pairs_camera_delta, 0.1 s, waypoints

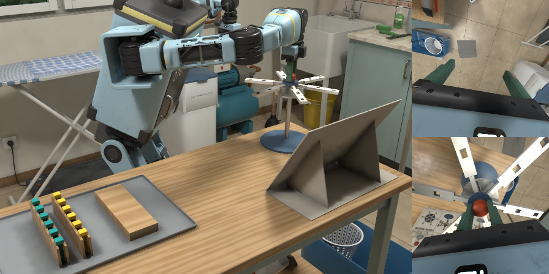R 308 -218 1659, 1 91 42, 47 -38 80, 31. L 109 -411 2138, 1 91 42, -57 -34 74, 110. Base. Camera 770, 0 -91 -42

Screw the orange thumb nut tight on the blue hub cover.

R: position x=+0 y=+0 z=-1 rotation rx=+0.1 ry=+14.4 rz=+6.7 grip=-8 | L: position x=-1 y=+0 z=+0 | base forward=+0 left=+0 turn_left=+0.0
